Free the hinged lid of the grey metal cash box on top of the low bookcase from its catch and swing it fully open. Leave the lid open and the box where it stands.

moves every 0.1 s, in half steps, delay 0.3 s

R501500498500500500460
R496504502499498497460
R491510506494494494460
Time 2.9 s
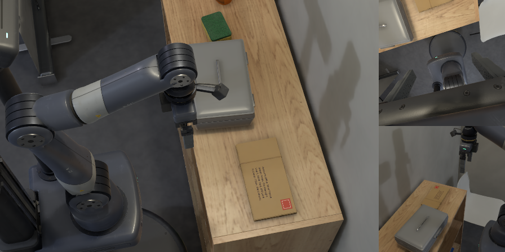C562 R491813417501600500518500402110e412783404

R484520513491486489500
R480530523486480481500
R477536528484478477500
R477538528484476477460
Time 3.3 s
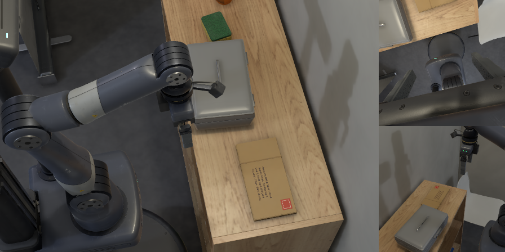C562 R490815418504600497521496402110e410784403

R478538529486476478460
R480538530485476480460
R482538531483476479465
R483538532484476477500
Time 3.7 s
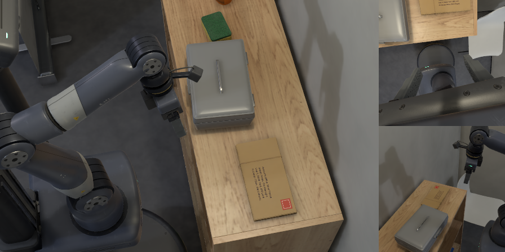C562 R485823425522597487536480409078e400786394

R485536533486476478500
R487538534485476480500
R488538535485476480500
R489538534486476478500
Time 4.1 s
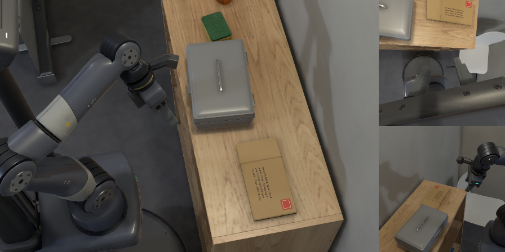C562 R480831432541589481547462420042e401789381

R490538537484476477500
R492538538483476479500
R495538540485476480500
R496538538483476479500
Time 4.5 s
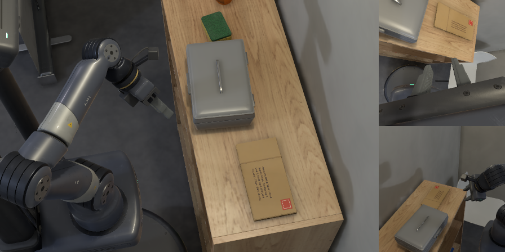C562 R477839440558578479552444436038e410790374

R498538539483476479500
R499538540485478480500
R499538540486476478500
R501538542484476477500
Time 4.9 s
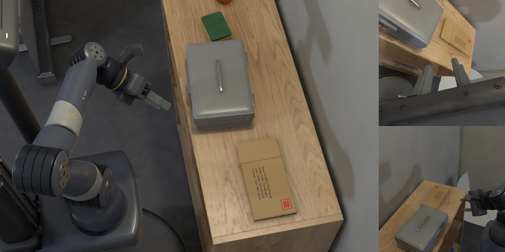C562 R476848449574565482552428454038e420787378

R503538543483476479500
R504536544485476480500
R505536542485476480500
R507538543483476479500
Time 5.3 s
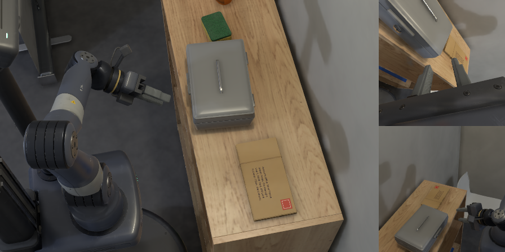C562 R476857458586549489545415473038e424784390

R510536543484476477500
R510530538486478481500
R507524529490484486500
R505516518494490491500
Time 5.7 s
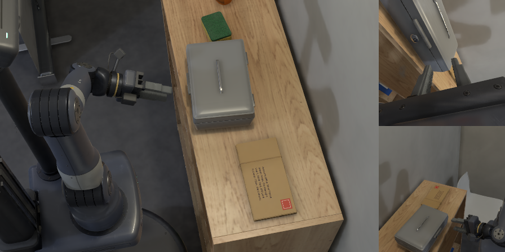C562 R477865468594534500533406492038e424782409

R503508509496494495500
R502502501
hold
hold
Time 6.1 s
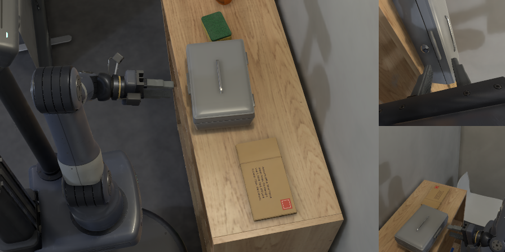C562 R479870475597525508524403502038e424784423

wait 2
R502498497
hold
R501498496
hold
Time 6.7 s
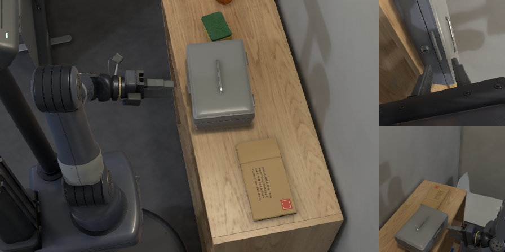C562 R479870475597524509524403502038e424784424

hold
R503500499
R507504500
R513508499
R520512499499500497500
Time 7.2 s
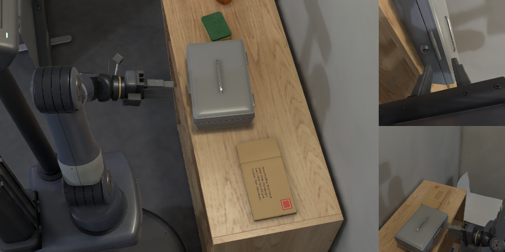C562 R479870474597524509524403502038e424784423

R528516502
R531516504499500497500
R532512502501498496500
R531508501
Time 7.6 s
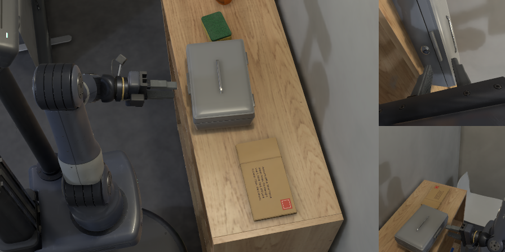C562 R481871474597524508523403502038e425785426

R528506502501500498500
R521502502
R514500500
hold
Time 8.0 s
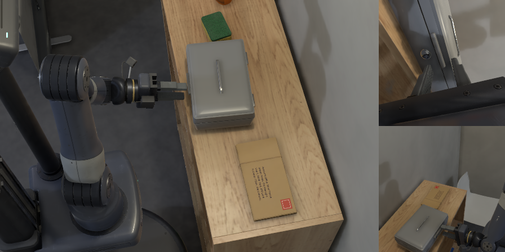C562 R488875475597521509521402502038e427786432

R504490498
R505450496
R507416497500500500490
R505432496501500496500
